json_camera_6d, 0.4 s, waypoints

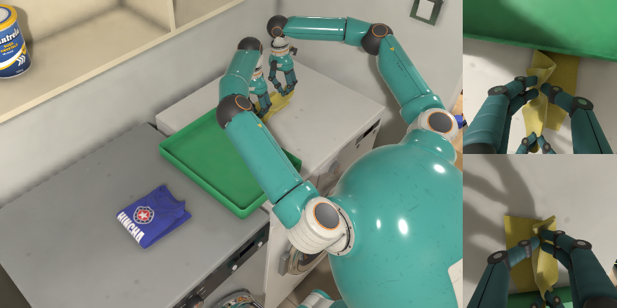R 178 -221 1514, 14 75 65, 76 34 -55, 1, tips 0 -9 143, 12 10 145, -12 9 145. L 85 -138 1434, 13 72 69, -77 -37 53, 2, tips 0 10 143, 12 -10 145, -12 -9 145. Base. Camera 1003, -1 -69 -72
{"right": {"position": [0.178, -0.221, 1.514], "rotation": [0.634, -0.572, 0.520, 0.761, 0.342, -0.551], "gripper": 0.001, "thumb": [0.000, -0.009, 0.143], "index": [0.012, 0.010, 0.145], "middle": [-0.012, 0.009, 0.145]}, "left": {"position": [0.085, -0.138, 1.434], "rotation": [-0.630, 0.594, -0.500, -0.765, -0.368, 0.528], "gripper": 0.002, "thumb": [0.000, 0.010, 0.143], "index": [0.012, -0.010, 0.145], "middle": [-0.012, -0.009, 0.145]}, "base": [0.000, 0.000, 0.000]}

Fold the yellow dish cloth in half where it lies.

{"right": {"position": [0.165, -0.218, 1.535], "rotation": [0.634, -0.574, 0.518, 0.761, 0.343, -0.550], "gripper": 0.000, "thumb": [0.000, 0.003, 0.138], "index": [0.012, 0.000, 0.141], "middle": [-0.012, -0.001, 0.141]}, "left": {"position": [0.071, -0.135, 1.455], "rotation": [-0.630, 0.605, -0.488, -0.763, -0.362, 0.536], "gripper": 0.000, "thumb": [0.000, -0.003, 0.137], "index": [0.012, 0.000, 0.142], "middle": [-0.012, 0.000, 0.142]}, "base": [0.000, 0.000, 0.000]}
